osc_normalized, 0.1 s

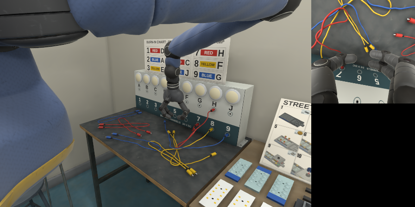R 742 -300 113, 15 -3 -99, 23 97 0, 31, tips 0 -28 158, 15 26 160, -15 25 160. Base. Camera -148 -495 511, 89 30 -33, 32 -95 -1

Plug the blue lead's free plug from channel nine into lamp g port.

[0.026, -0.134, 0.006, -0.005, -0.007, -0.092, 0.60, 0.000, 0.000, 0.000, 0.000, 0.000, 0.000, 0.000, 0.000, 0.000, 0.000, 0.000, 0.000]
